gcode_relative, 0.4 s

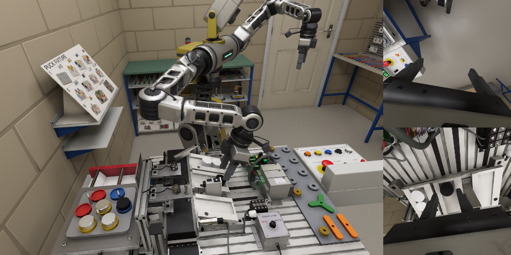R 311 -445 971, -26 -19 -95, 60 -80 0, 44. L 396 244 1162, 0 0 -100, 0 100 0, 110. Base. Camera 520 -954 1485, -47 71 -53, 85 53 -4

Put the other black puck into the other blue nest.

T1 G91 G1 X-6.2 Y-4.3 Z-23.1
